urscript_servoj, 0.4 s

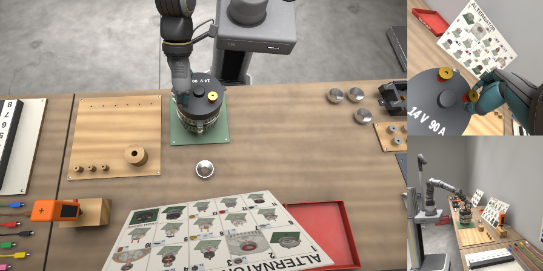R joints 77 23 58 102 -5 34 -27, 502 -167 191, -4 -1 -100, 100 7 -4, 19, tips 12 18 104, 12 62 105, 6 37 61. Torso joints 569. Base. Camera 781 -99 674, -35 -2 -94, -9 100 1
servoj([1.3393, 0.4038, 1.0105, 1.7773, -0.0889, 0.5945, -0.4792])
rq_move(196)
set_thumb([0.012, 0.018, 0.104])
set_index([0.012, 0.062, 0.105])
set_middle([0.006, 0.037, 0.061])
set_torso([0.569])
set_base([0.000, 0.000, 0.0000])

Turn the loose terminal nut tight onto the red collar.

servoj([1.3031, 0.8368, 1.1705, 1.3762, -0.1723, 1.1384, -1.2243])
rq_move(214)
set_thumb([0.012, 0.022, 0.104])
set_index([0.012, 0.058, 0.105])
set_base([0.000, 0.000, 0.0001])
